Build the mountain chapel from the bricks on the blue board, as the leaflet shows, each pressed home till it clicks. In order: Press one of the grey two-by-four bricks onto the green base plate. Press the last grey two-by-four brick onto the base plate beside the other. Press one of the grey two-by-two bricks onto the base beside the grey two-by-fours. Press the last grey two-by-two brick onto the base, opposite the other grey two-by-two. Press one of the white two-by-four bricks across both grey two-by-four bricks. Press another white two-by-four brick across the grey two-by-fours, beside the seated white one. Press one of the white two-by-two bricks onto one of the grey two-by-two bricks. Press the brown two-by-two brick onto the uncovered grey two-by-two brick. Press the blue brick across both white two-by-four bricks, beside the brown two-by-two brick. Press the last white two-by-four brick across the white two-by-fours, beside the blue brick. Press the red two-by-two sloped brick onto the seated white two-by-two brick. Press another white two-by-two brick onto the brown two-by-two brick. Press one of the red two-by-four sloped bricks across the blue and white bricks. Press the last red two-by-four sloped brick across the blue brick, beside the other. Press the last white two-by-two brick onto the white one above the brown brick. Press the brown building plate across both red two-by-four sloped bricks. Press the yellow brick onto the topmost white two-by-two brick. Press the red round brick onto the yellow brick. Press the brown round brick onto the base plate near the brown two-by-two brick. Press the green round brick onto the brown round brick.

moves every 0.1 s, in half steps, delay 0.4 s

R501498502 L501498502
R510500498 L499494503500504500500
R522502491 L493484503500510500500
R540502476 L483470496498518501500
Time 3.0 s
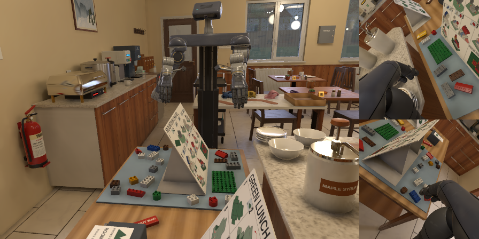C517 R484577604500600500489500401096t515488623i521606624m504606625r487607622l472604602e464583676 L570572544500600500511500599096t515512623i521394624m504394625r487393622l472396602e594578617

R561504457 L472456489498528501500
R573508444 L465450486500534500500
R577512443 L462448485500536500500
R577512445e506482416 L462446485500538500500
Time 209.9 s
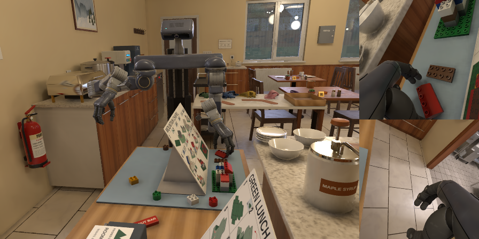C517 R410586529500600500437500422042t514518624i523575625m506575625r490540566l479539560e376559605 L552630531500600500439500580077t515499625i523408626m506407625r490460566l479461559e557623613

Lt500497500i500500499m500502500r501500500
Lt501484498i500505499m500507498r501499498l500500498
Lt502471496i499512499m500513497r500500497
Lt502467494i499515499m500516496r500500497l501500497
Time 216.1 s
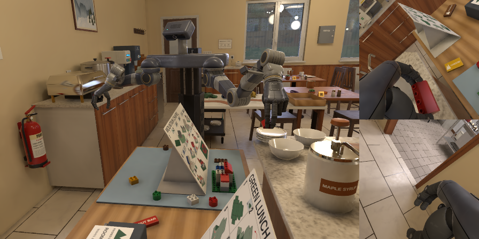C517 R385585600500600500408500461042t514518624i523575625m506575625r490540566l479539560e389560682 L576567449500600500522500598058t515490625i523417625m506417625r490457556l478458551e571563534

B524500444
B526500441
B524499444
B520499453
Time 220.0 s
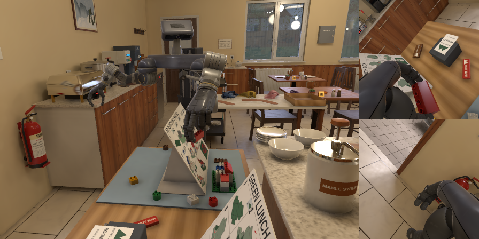C517 R370586622501600500401501488042t514518624i523575625m506575625r490540566l479539560e401559700 L512568424500600500548500588058t515490625i523417625m506417625r490457556l478458551e533562507

B468546500
B472541500
B478532499
B485521500
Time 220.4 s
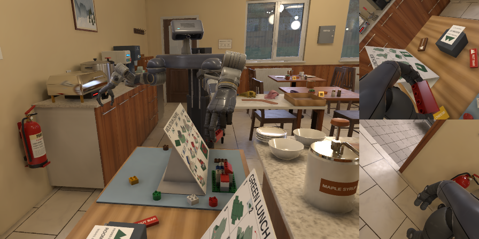C517 R392585620500600500401500488042t514518624i523575625m506575625r490540566l479539560e423559698 L535568422500600500548500588058t515490625i523417625m506417625r490457556l478458551e556563505

B493509500
hold
hold
hold
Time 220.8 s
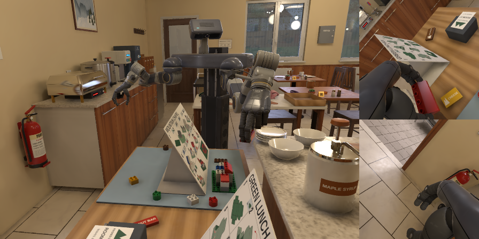C517 R411585619500600500401500488042t514518624i523575625m506575625r490540566l479539560e438559697 L553568421499600500548500588058t515490625i523417625m506417625r490457556l478458551e571562504

hold
hold
hold
hold
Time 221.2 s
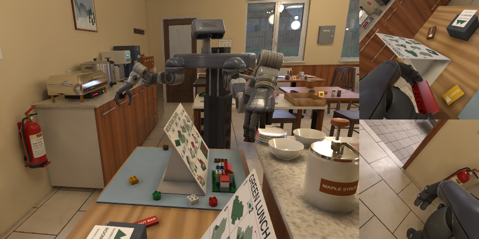C517 R412586619501600500401501488042t514518624i523575625m506575625r490540566l479539560e441560697 L554568421500600500548500588058t515490625i523417625m506417625r490457556l478458551e573562504

hold
hold
L497506516500498500500
L493518531500494500500
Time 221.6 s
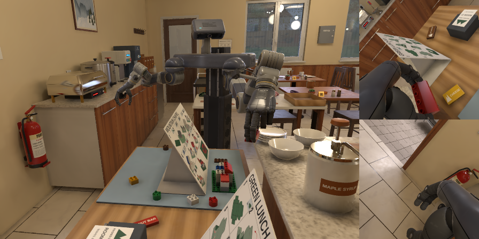C517 R414585619500600500401500488042t514518624i523575625m506575625r490540566l479539560e441559697 L556568421500600500548500588058t515490625i523417625m506417625r490457556l478458551e574562504

L484534550500490500500
L477544565500486500500
L474552573500484500500
L474554573502484500500
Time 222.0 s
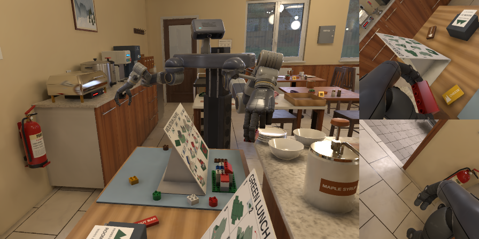C517 R413585619500600500401500488042t514518624i523575625m506575625r490540566l479539560e441559697 L555569423500600500547500588058t515490625i523417625m506417625r490457556l478458551e573567505

L476556573502484500500
L476558573502484500500
L476562571502484500500
L477562569502486498500
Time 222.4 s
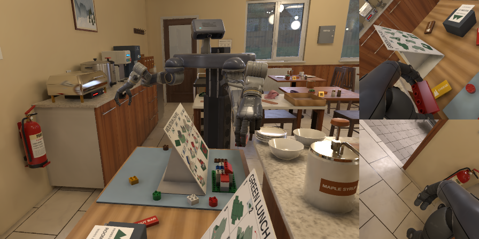C517 R413585619500600500401500488042t514518624i523575625m506575625r490540566l479539560e441559697 L550578435500600499539501592058t515490625i523417625m506417625r490457556l478458551e570582511

L477562565502486498500
L480562562500484500500
L484558548500486500500
L491550533502490500500
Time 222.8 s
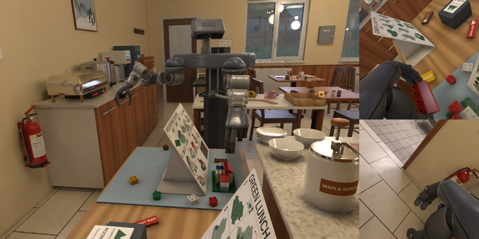C517 R413585619500600500401500488042t514518624i523575625m506575625r490540566l479539560e441559697 L544591451499600499527501596058t515490625i523417625m506417625r490457556l478458551e567599522

L495536517502494500500
L501524506
L502512502
hold
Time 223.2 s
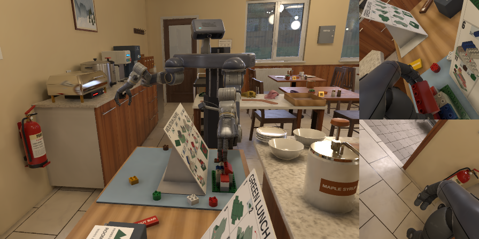C517 R413585619500600500401500488042t514518624i523575625m506575625r490540566l479539560e441559697 L540605464500600499516501599058t515490625i523417625m506417625r490457556l478458551e566611536

L502498500500498500500
hold
hold
hold
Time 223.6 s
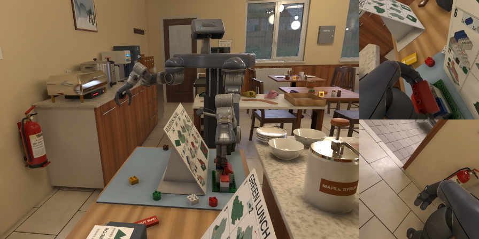C517 R413585619500600500401500488042t514518624i523575625m506575625r490540566l479539560e441559697 L539611466500600500513500599058t515490625i523417625m506417625r490457556l478458551e567614541

hold
hold
L504498499
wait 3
L502504502500502500500
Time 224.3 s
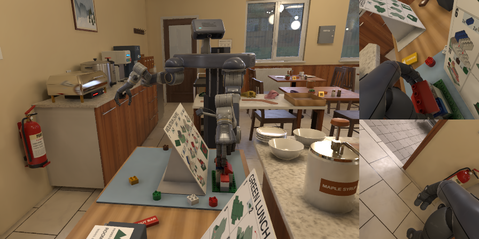C517 R413585619500600500401500488042t514518624i523575625m506575625r490540566l479539560e441559697 L539610466500600500512500599058t515490625i523417625m506417625r490457556l478458551e567614541

L502510500
L502516500
L504520501
L504520501
L502518500
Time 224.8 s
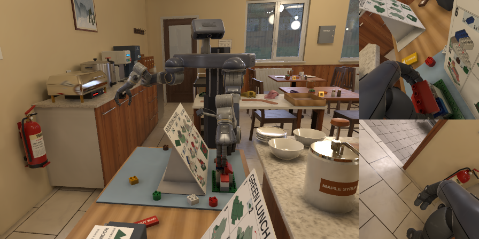C517 R413585619500600500401500488042t514518624i523575625m506575625r490540566l479539560e441559697 L539611466500600500513500599058t515490625i523417625m506417625r490457556l478458551e567614541

L502512500
L502508502
L502504502
L502504500
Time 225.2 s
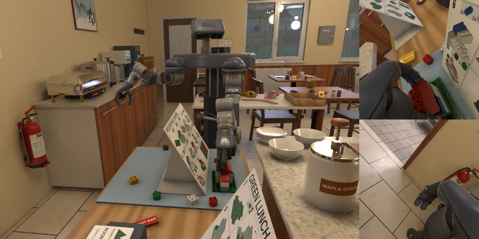C517 R413585619500600500401500488042t514518624i523575625m506575625r490540566l479539560e441559697 L539615465500600500513500599058t515490625i523417625m506417625r490457556l478458551e568615544

L502508500
L502514502
L502520500
L502524500
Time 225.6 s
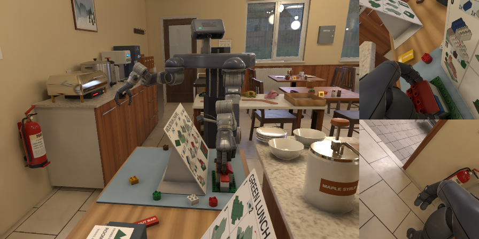C517 R413585619500600500401500488042t514518624i523575625m506575625r490540566l479539560e441559697 L539617465500600500513500599058t515490625i523417625m506417625r490457556l478458551e568616545

L502524500
hold
hold
L502514500
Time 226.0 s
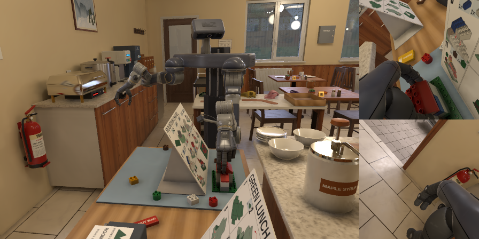C517 R413585619500600500401500488042t514518624i523575625m506575625r490540566l479539560e441559697 L539617465500600499513501599058t515490625i523417625m506417625r490457556l478458551e568616546

L502508502t502473496i500513499m500514498
L502504500t500491500i500504500m500505500
L502502500t500501500i500499500m500499500
L502502502t500502500i500498500m500498500
Lt500502500i500496500m500496500
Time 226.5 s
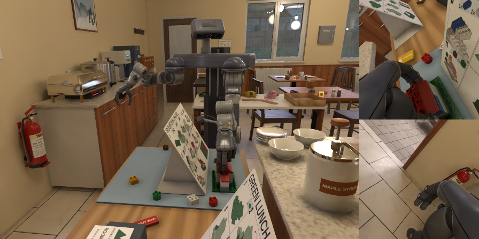C517 R413586619500600500401500488042t514518624i523575625m506575625r490540566l479539560e441559697 L539617465500600499513501599058t515490625i523417625m506417625r490457556l478458551e568616546

Lt500503500i500496500m500496500
Lt500509499i500491500m500490500r500502503l500501504
Lt500507500i500494500m500489500r500503504l500501503
Lt500504500m500490500r500502507l501502506
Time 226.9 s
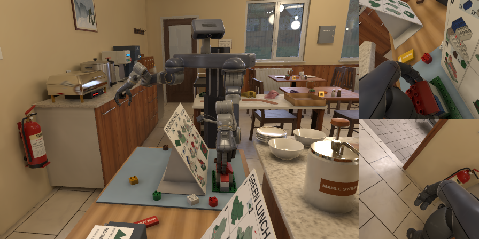C517 R413586619500600500401500488042t514518624i523575625m506575625r490540566l479539560e441559697 L539617465500600500513500599062t515492625i523416625m506416625r490457556l478458551e568616545

Lm500497500r500500504l501501503
L502494500m500502500r500500503
L502472500m500504500r500500502l500500502
L502452502498502500500t500497500i500504500r500501504l500501503
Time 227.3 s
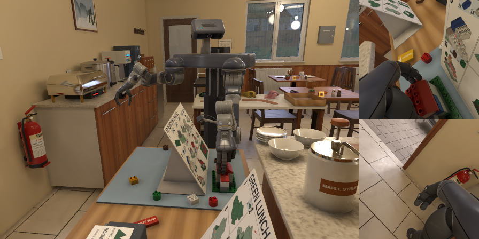C517 R413585619500600500401500488042t514518624i523575625m506575625r490540566l479539560e441559697 L539617466500600500513500599077t515499624i523408625m506407625r490459558l478459553e568616545

L497464504500514500500t500489500i500512500m500510500r500500503
L495486503500528500500m500512500
L496498501500532500500t500490500i500511500m500512500
L495500503500530502500t500491500i500512500m500512500
